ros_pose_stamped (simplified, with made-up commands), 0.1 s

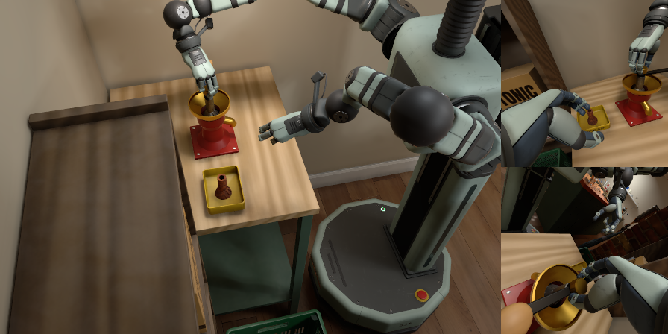R 570 -211 1003, 0 1 -100, -36 93 0, 24, tips 13 21 104, 20 58 105, 5 57 105, -9 34 55. L 434 -10 1023, 14 -55 -82, -97 -23 -1, 42, tips 13 -12 104, 20 -66 105, 5 -66 105, -9 -34 55. Base. Camera 623 716 1833, -11 -61 -78, -98 20 -2
right_pose: {position: {x: 0.5702, y: -0.2109, z: 1.0032}, orientation: {x: -0.181, y: 0.984, z: 0.003, w: 0.003}}
right_gripper: {position: 0.0240}
right_thumb: {thumb_x: 0.0131, thumb_y: 0.0206, thumb_z: 0.1043}
right_index: {index_x: 0.0200, index_y: 0.0575, index_z: 0.1054}
right_middle: {middle_x: 0.0053, middle_y: 0.0570, middle_z: 0.1051}
right_ring: {ring_x: -0.0086, ring_y: 0.0335, ring_z: 0.0553}
left_pose: {position: {x: 0.4342, y: -0.0097, z: 1.0233}, orientation: {x: 0.747, y: -0.595, z: 0.236, w: 0.180}}
left_gripper: {position: 0.0419}
left_thumb: {thumb_x: 0.0129, thumb_y: -0.0118, thumb_z: 0.1045}
left_index: {index_x: 0.0204, index_y: -0.0663, index_z: 0.1054}
left_middle: {middle_x: 0.0051, middle_y: -0.0663, middle_z: 0.1053}
left_ring: {ring_x: -0.0085, ring_y: -0.0339, ring_z: 0.0554}
base: {forward: 0.0000, left: 0.0000, turn_left: 0.000}

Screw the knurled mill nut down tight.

right_pose: {position: {x: 0.5693, y: -0.2103, z: 1.0043}, orientation: {x: -0.086, y: 0.996, z: -0.001, w: 0.001}}
right_gripper: {position: 0.0217}
right_thumb: {thumb_x: 0.0131, thumb_y: 0.0247, thumb_z: 0.1033}
right_index: {index_x: 0.0200, index_y: 0.0555, index_z: 0.1044}
right_middle: {middle_x: 0.0053, middle_y: 0.0560, middle_z: 0.1041}
right_ring: {ring_x: -0.0088, ring_y: 0.0333, ring_z: 0.0545}
left_pose: {position: {x: 0.4334, y: -0.0097, z: 1.0237}, orientation: {x: 0.746, y: -0.595, z: 0.236, w: 0.180}}
left_thumb: {thumb_x: 0.0130, thumb_y: -0.0117, thumb_z: 0.1045}
left_index: {index_x: 0.0203, index_y: -0.0663, index_z: 0.1054}
left_middle: {middle_x: 0.0051, middle_y: -0.0664, middle_z: 0.1053}
left_ring: {ring_x: -0.0085, ring_y: -0.0339, ring_z: 0.0555}
base: {forward: -0.0001, left: 0.0001, turn_left: 0.000}
